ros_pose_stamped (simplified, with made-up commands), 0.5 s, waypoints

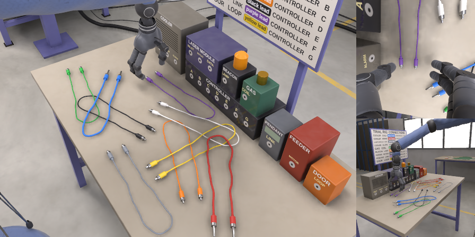R 834 -123 73, 5 8 -100, -99 10 -4, 86, tips 0 -61 177, 15 48 177, -15 48 177. Base. Camera 93 -925 874, 53 47 -70, 66 -75 0
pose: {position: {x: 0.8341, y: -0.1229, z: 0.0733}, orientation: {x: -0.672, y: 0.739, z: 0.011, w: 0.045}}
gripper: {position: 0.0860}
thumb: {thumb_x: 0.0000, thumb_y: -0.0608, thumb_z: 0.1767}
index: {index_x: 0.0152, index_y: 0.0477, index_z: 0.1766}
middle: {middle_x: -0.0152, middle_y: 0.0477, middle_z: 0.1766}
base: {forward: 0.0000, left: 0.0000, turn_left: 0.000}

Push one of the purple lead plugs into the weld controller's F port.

pose: {position: {x: 0.8365, y: -0.1239, z: 0.0372}, orientation: {x: -0.672, y: 0.739, z: 0.006, w: 0.050}}
gripper: {position: 0.0439}
thumb: {thumb_x: 0.0000, thumb_y: -0.0394, thumb_z: 0.1640}
index: {index_x: 0.0152, index_y: 0.0250, index_z: 0.1596}
middle: {middle_x: -0.0152, middle_y: 0.0250, middle_z: 0.1596}
base: {forward: -0.0002, left: 0.0007, turn_left: 0.000}
